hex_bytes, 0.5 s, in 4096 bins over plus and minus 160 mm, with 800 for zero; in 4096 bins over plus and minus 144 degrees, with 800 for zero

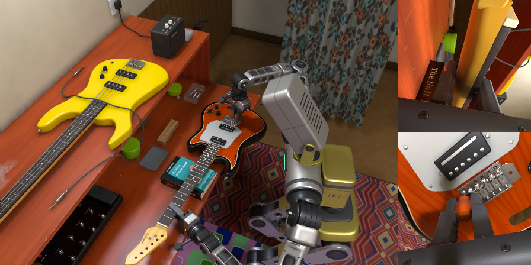R 139 1265 1276, -3 100 -5, -64 1 77, 17. L -139 1283 800, -68 1 73, 3 -100 5, 22. Base. Camera 1368, -2 73 68, 100 3 0

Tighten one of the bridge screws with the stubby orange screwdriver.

80C7F87C1803801534FF0800800800800800800FFF800800800
